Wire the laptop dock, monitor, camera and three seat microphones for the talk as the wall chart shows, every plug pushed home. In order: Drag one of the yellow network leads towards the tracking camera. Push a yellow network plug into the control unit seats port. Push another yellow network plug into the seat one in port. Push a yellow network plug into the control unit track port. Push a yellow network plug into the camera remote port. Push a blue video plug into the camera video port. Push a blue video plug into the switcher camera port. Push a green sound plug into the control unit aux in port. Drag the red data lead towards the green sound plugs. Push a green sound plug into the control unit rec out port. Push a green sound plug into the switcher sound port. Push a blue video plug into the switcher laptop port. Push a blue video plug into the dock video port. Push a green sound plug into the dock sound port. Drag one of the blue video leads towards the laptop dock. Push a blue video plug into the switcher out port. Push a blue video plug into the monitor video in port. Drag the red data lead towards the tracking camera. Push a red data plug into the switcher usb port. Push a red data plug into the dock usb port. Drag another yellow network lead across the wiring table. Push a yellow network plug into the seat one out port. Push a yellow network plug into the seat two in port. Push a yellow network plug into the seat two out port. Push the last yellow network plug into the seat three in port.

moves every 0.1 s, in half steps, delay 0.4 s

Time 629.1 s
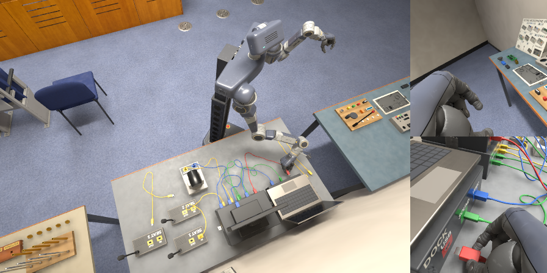C565 R646860351519587454407500462005t515532624i516559625m506545563r490543556l478542551e587807402 L704751529543588480413534464017t515476624i516431625m506456574r490460566l479461559e641785556

R500500487
R500500487500502503500
R500500490
R502498491
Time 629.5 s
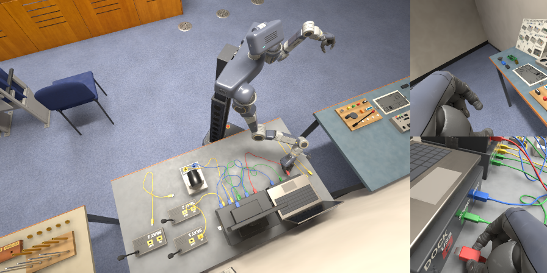C565 R646860350518587453407499464005t515532624i516559625m506545563r490543556l478542551e589806402 L704751529543588480413534464017t515476624i516431625m506456574r490460566l479461559e641785556

R502498491
R499498492
R499500494
hold
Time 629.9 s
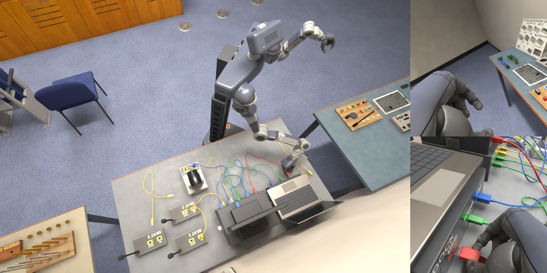C565 R647860348516587453406498465005t515532624i516559625m506545563r490543556l478542551e590805401 L704751529543588480413534464017t515476624i516431625m506456574r490460566l479461559e641785556

hold
hold
hold
hold
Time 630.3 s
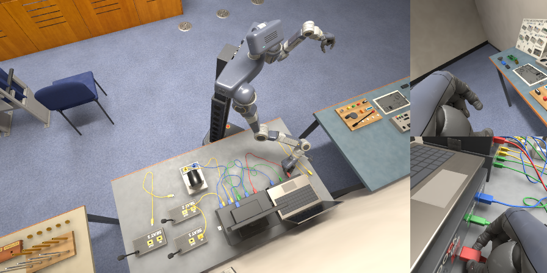C565 R647860347516587453406498465005t515532624i516559625m506545563r490543556l478542551e591804400 L704751529543588480413534464017t515476624i516431625m506456574r490460566l479461559e641785556

hold
hold
R504498495t505523491i504477489
R509496492t506531486i506470484
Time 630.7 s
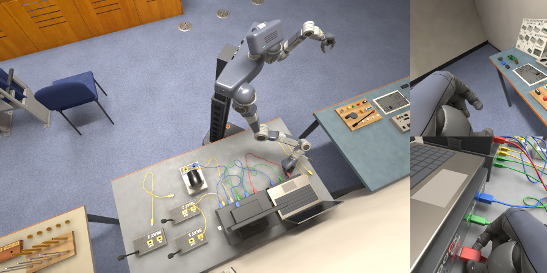C565 R647860347516587453407498465005t514532624i516559625m506545563r490543556l478542551e591804400 L704751529543588480413534464017t515476624i516431625m506456574r490460566l479461559e641785556

R511496489498500499500t507532486i506468483
R514498485t506531486i505467483
R512498484
R515498484i507467483
R514500483
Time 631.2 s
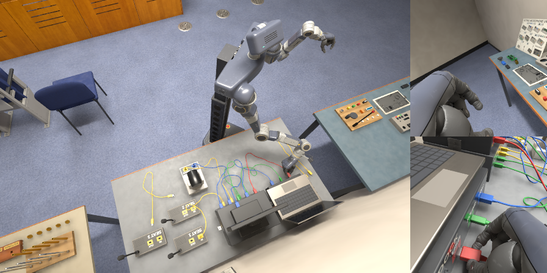C565 R648860347515587454406498465004t515533623i516560625m506545563r490543556l478542551e593803400 L704751529543588480413534464017t515476624i516431625m506456574r490460566l479461559e641785556

R512498484
R513496487
R513496487
hold
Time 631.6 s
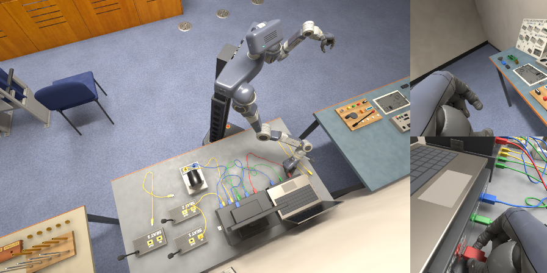C565 R649860345515587453406498465003t515534623i516560625m506545563r490543556l478542551e595801399 L704751529543588480413534464017t515476624i516431625m506456574r490460566l479461559e641785556

hold
hold
R510496487
R510494485t505528487
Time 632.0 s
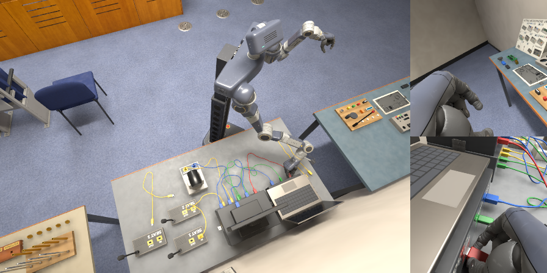C565 R650860344514587453406497466003t515535623i515561626m506545563r490543556l478542551e597800399 L704750529543588480413534464017t515476624i516431625m506456574r490460566l479461559e641785556

R508492483
R508492481t504530487i507465482
hold
hold
hold
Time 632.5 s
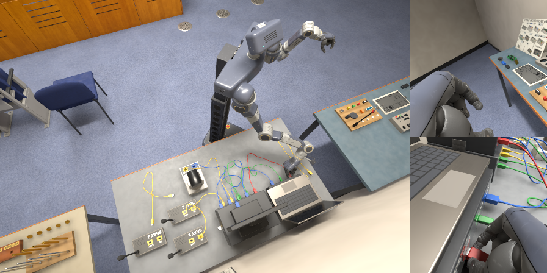C565 R650860344514587454406497466003t515535623i515561626m506545563r490543556l478542551e597800398 L704751529543588480413534464017t515476624i516431625m506456574r490460566l479461559e641785556

hold
hold
R513498487
R515496487
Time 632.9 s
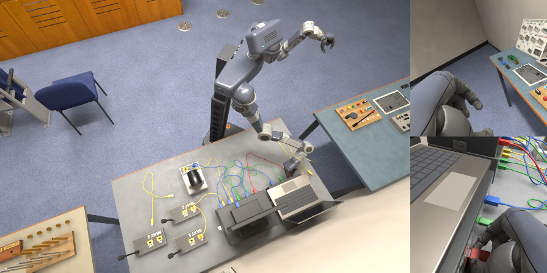C565 R649859343515587454406497466002t511536623i515561626m506545563r490543556l478542551e596800398 L704751529543588480413534464017t515476624i516431625m506456574r490460566l479461559e641785556

R518496486
R518498486
R517502485
R514502485
R511500486
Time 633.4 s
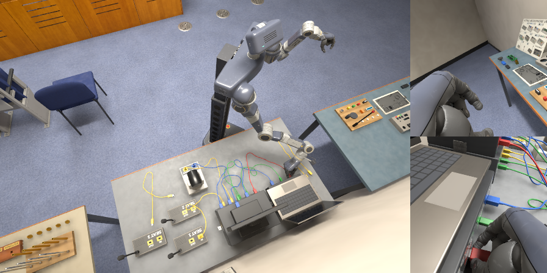C565 R650859343514587454406497466002t510536622i515562626m506545563r490543556l478542551e597799398 L704750529543588480413534464017t515476624i516431625m506456574r490460566l479461559e642785556

R510498485
R511496486
R513496487
R514498488
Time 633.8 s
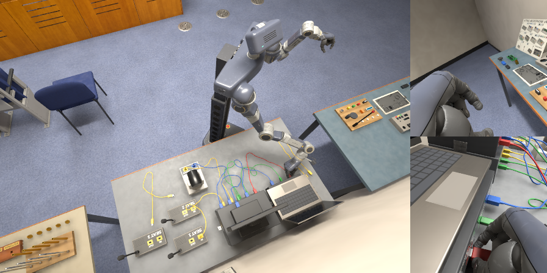C565 R650860343514587453406497466001t509538622i515563626m506545563r490543556l478542551e598799398 L704750530543588480413534464017t515476624i516431625m506456574r490460566l479461559e641785556

hold
hold
R510498490
R505500494
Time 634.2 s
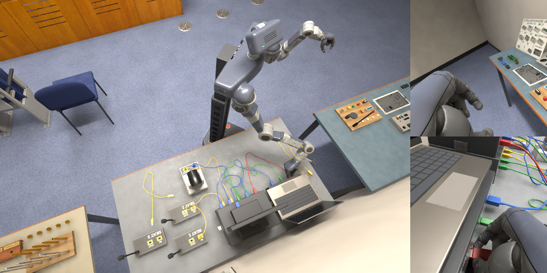C565 R650859343514587454406497466001t508538622i515563626m506545563r490543556l478542551e597799398 L704751529543588480413534464017t515476624i516431625m506456574r490460566l479461559e641785556

R501500496
R499500494
R499500494
R501498496
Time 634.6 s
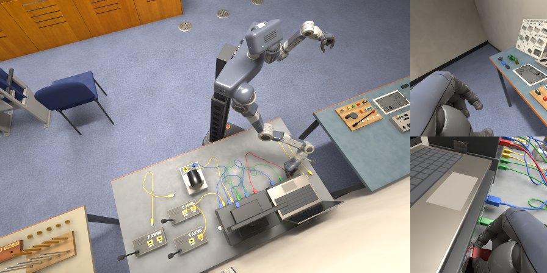C565 R650859343514587453406497466001t508538622i515563626m506545563r490543556l478542551e597799398 L704750529543588480413534464017t515476624i516431625m506456574r490460566l479461559e641785556

hold
hold
Rt504514495i503480493
Rt500501500i500500501
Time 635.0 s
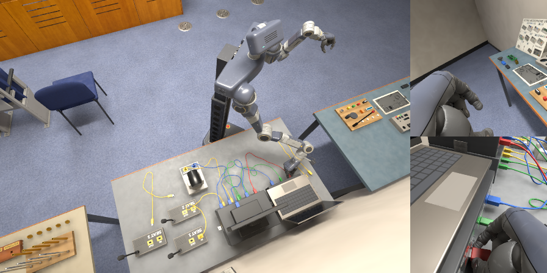C565 R650859343515587453406498465001t509538622i516563626m506545563r490543556l478542551e595801398 L704751529543588480413534464017t515476624i516431625m506456574r490460566l479461559e641785556

Rt500499500i500501500
R501500496t501497500i500502499
Rt501496500i500502499
Rt503493501i500504499m500500502r500499502l500499501
Rt504494501i500503499m500497504r500496504l501497503
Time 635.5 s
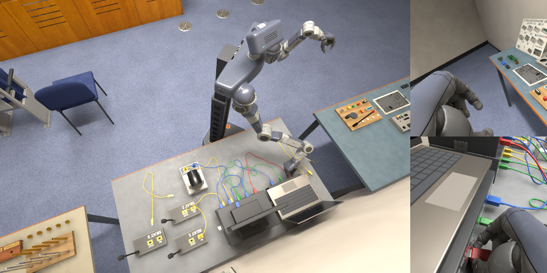C565 R650859343516587453406498465003t508537622i515565627m506545563r490543556l478542551e595801398 L704751529543588480413534464017t515476624i516431625m506456574r490460566l479461559e641785556

Rt504495501i500501499m500499507r500499505l501498505
Rt503497501i500499500m500500506r500499503
Rt502498501m500500506r500500506l500500502
Ri500498500m500500502l500500502
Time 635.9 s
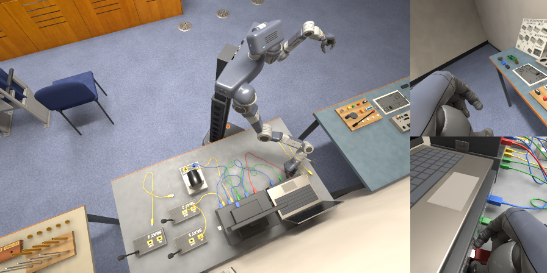C565 R650859343516587453406498465010t510531623i515568626m506545564r490543557l478541551e595801398 L704751529543588480413534464017t515476624i516431625m506456574r490460566l479461559e641785556

Rm500500502r500499504
Rt501500500m500500502r500500502l500500502
R493500505497500498500
R489504514491500495500m500501502l500500502
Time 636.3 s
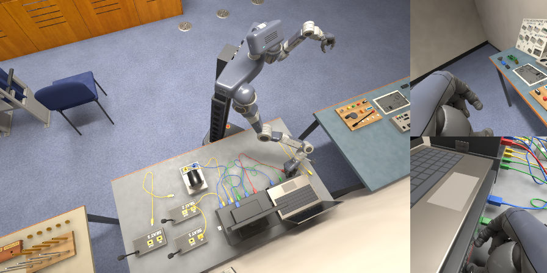C565 R650859343516587453406498465013t514527624i515568626m507543571r490541563l478539556e595801398 L704751529543588480413534464017t515476624i516431625m506456574r490460566l479461559e641785556

R487506520487500495500
R487506520484500495500
R490504515488500496500l501500501
hold
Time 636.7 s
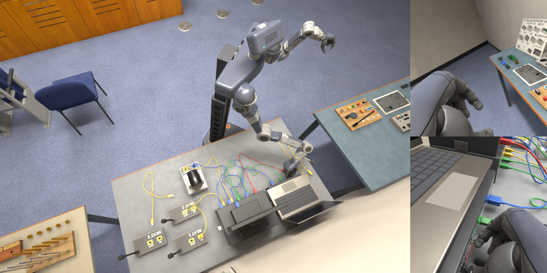C565 R650860343517586451406499465013t515527624i515567625m507543573r490540566l478539558e595801399 L704751529543588480413534464017t515476624i516431625m506456574r490460566l479461559e641785556

hold
hold
hold
Rt500503500i500496500
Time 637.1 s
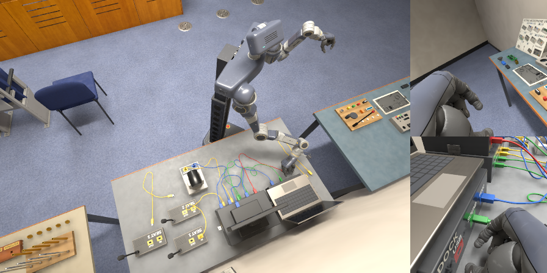C565 R648861347520580444406498465013t515527624i515567625m507544574r490540566l479539559e591805402 L704751529543588480413534464017t515476624i516431625m506456574r490460566l479461559e641785556

Rt500504500
R497498500i500496500
Rt500504500i500495500
Rt500503500i500495500
Rt500503500i500495500
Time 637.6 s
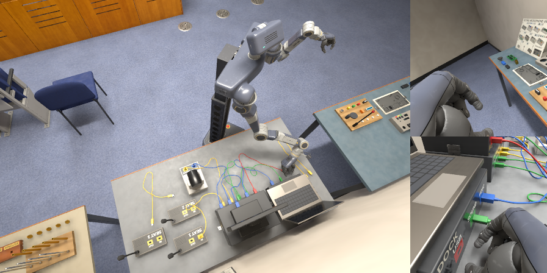C565 R648861347520580444406498465011t515528624i515565625m507544574r490540566l479539560e590805402 L704751529543588480413534464017t515476624i516431625m506456574r490460566l479461559e641785556

Rt500504500i501495500
Ri501495500
Rt500504500i501495500
Rt500504500i500495500
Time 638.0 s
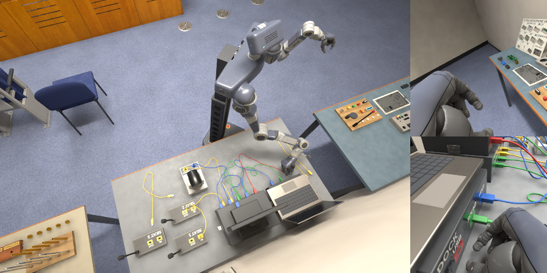C565 R648861347520580444406498465005t515532624i515560625m507544574r490540566l479539560e590805402 L704751529543588480413534464017t515476624i516431625m506456574r490460566l479461559e641785556

Rt500504500
Rt500504500
Rt500504500
Rt500503499i501494498
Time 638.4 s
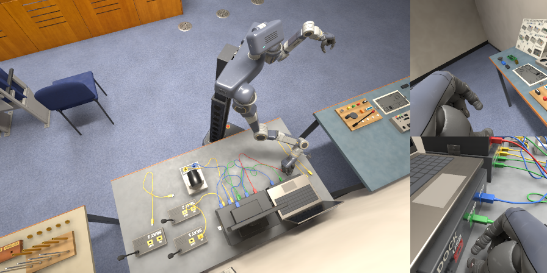C565 R648861347520580444406498465000t515536624i517555626m507544574r490540566l479539560e590805402 L704751529543588480413534464017t515476624i516431625m506456574r490460566l479461559e641785556

Rt501514495i503484494m500500498r500500498l500500498
Rt501507497i502491497m500500497r500500497l501500497
Rt500504499i500495499m500500497
Rt500503499i499496499m500500497r500500497l500500497
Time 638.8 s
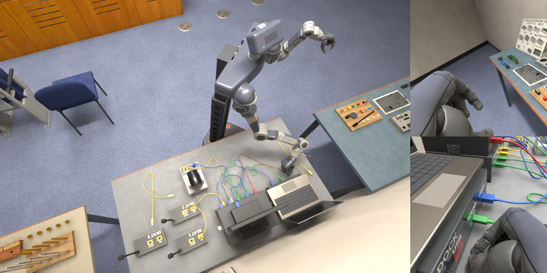C565 R648861347520580444406498465000t515540625i516552626m507544574r490540566l479539560e590805402 L704751529543588480413534464017t515476624i516431625m506456574r490460566l479461559e641785556

R497500498m500500497r500500497
Ri501497499m500500497r500501498l500501498
R502500497r500501499l500501499
R507500495
R508498493
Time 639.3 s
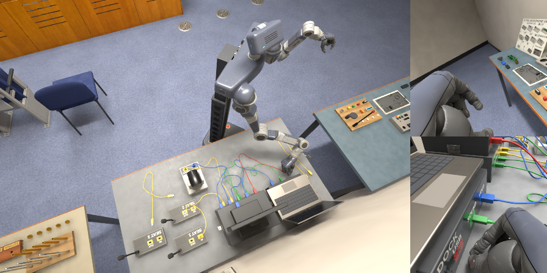C565 R648861347520580444406498465000t515539625i517550625m507544571r490540563l479539556e590805402 L704751529543588480413534464017t515476624i516431625m506456574r490460566l479461559e641785556

R505500494
R506498492
R503500492
R503498492
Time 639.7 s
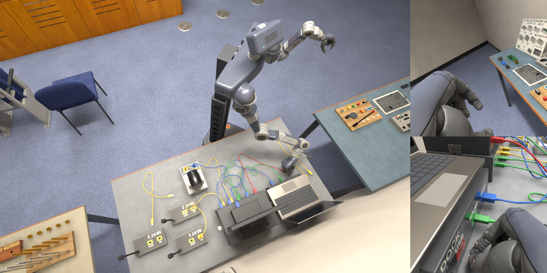C565 R649861346520580444406498465000t515540624i517551626m507544568r490541561l479540555e592804401 L704751529543588480413534464017t515476624i516431625m506456574r490460566l479461559e641785556

R503500492
R502500494t500503499
R501500496
hold
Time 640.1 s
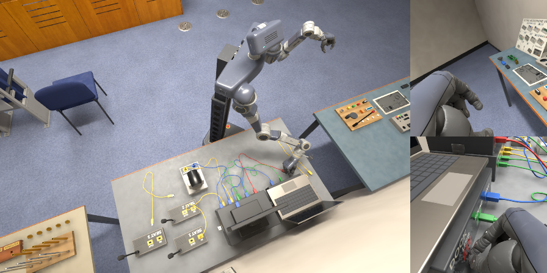C565 R651861345520580444406498465000t515540624i517551626m507544568r490541561l479540555e594802401 L704751529543588480413534464017t515476624i516431625m506456574r490460566l479461559e641785556

hold
hold
hold
R498498499
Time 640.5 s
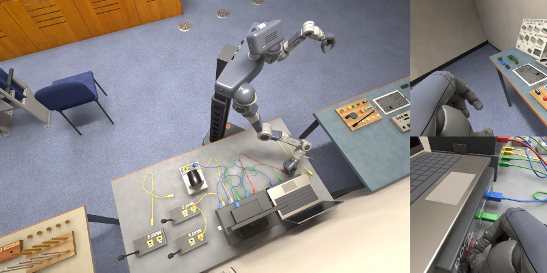C565 R652861344519580444406498465000t515540624i517551626m507544568r490541561l479540555e596801400 L704751529543588480413534464017t515476624i516431625m506456574r490460566l479461559e641785556

R496498499
hold
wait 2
R497500500t500501498i500499499m500500501l500500501
Rt500495500i499506501m500500503r500500502l500500502
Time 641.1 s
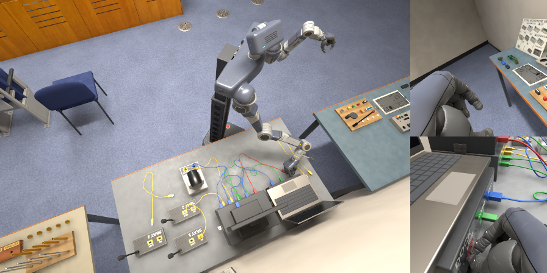C565 R652861344520580444406498465000t515540624i517551626m507544568r490541561l479540555e595801400 L704751529543588480413534464017t515476624i516431625m506456574r490460566l479461559e641785556

Rt500488500i498515501m500500505r500499504l500499504
Rt500487500i498516500m500500505r500499505
Rt500490500r500499503l501499503
Rt500496500
hold
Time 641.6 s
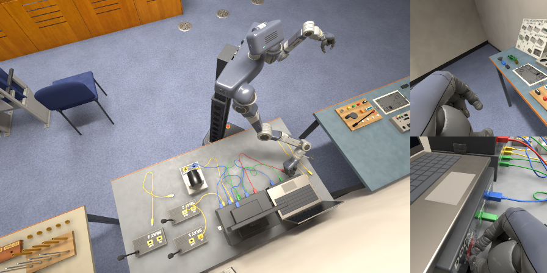C565 R651861344520580444406498465000t515537624i517554626m507544570r490541562l478540556e595801400 L704751529543588480413534464017t515476624i516431625m506456574r490460566l479461559e641785556

hold
hold
hold
R486498512
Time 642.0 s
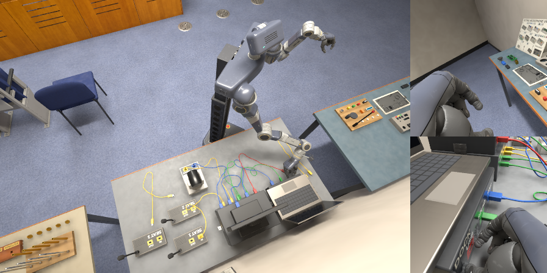C565 R652861344520580444406498465015t515526624i515568625m507544574r490540566l479539559e595801400 L704751529543588480413534464017t515476624i516431625m506456574r490460566l479461559e641785556

R477496523
R473498525
R477498523
R485500513
hold
R498498499
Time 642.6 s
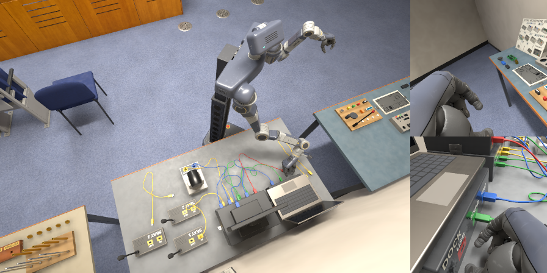C565 R649861347520580444406498465015t515526624i515568625m507544574r490540566l479539559e592804401 L704751529543588480413534464017t515476624i516431625m506456574r490460566l479461559e641785556

hold
Rt501503500i500497500
Rt500504500i500496500
R497500498t500504500
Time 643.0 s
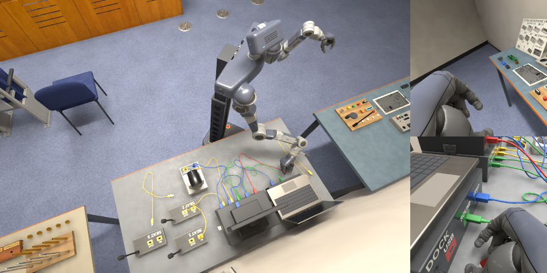C565 R646861350520580444406498465015t515526624i515568625m507544574r490540566l479539559e588806403 L704751529543588480413534464017t515476624i516431625m506456574r490460566l479461559e641785556

Rt500504500i500496500
Ri500496500
Rt500503500i500496500
Rt500503500i501496500
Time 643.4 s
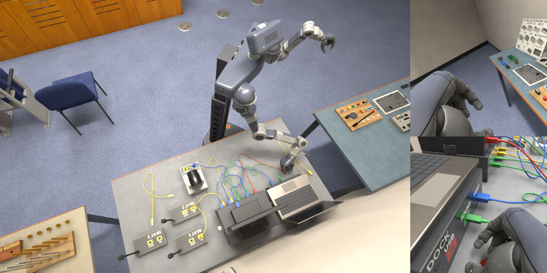C565 R647861350520580444406498465011t515529624i515565626m507544574r490540566l479539559e589806403 L704751529543588480413534464017t515476624i516431625m506456574r490460566l479461559e641785556

Rt500503500i501496500
R500498497t500503500i501496500
R504498495t500503500i500496500
R505498494t500503500i500496500
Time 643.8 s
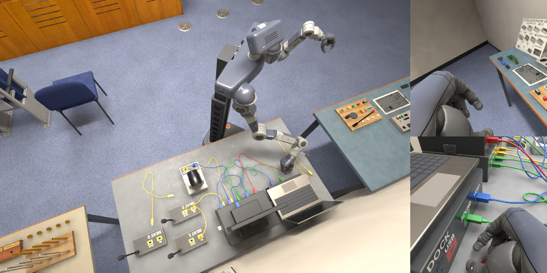C565 R647861349520580444406498465005t515532624i515561626m507544574r490540566l479539559e589806403 L704751529543588480413534464017t515476624i516431625m506456574r490460566l479461559e641785556

R505498494t500504500i500495500
R505498494
R505498494t500504500i501496499
R503498492t500504500
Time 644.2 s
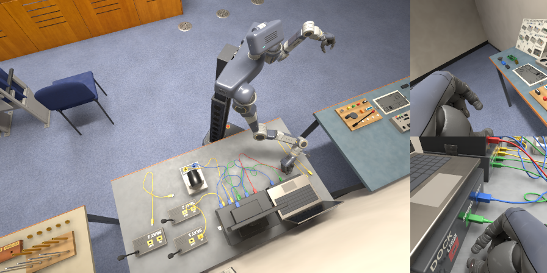C565 R647860349520580444406498465000t515536624i516556626m507544574r490540566l479539559e589806403 L704751529543588480413534464017t515476624i516431625m506456574r490460566l479461559e641785556

R502498494
R501500496t500503499i501495499l500500499
R501500496t500503498i501493498m500500497r500501498l500500498
Rr500500497
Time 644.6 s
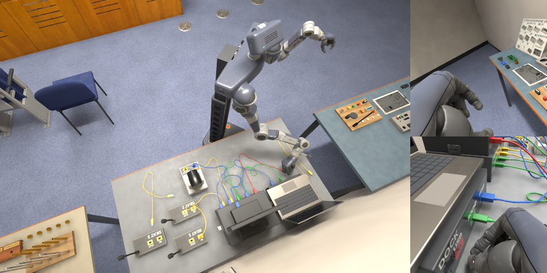C565 R649860347520580444406498465000t515539624i517552626m507544574r490540566l479539559e591805402 L704751529543588480413534464017t515476624i516431625m506456574r490460566l479461559e641785556

R498498499t500504499m500500497l500500498
Rm500500497r500500497l500501498
hold
Rr499501498l500501498
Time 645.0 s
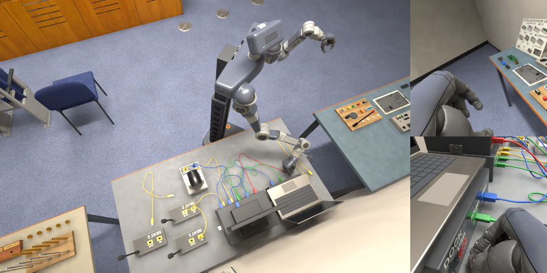C565 R650860347520580444406498465000t515540624i517551626m507544572r491540565l479539558e593804402 L704751529543588480413534464017t515476624i516431625m506456574r490460566l479461559e641785556

Rm500500499
Rt500504498i500496498
hold
Ri501496499
Ri501496499
R498486506500498500500t500501499i500498499l501500500
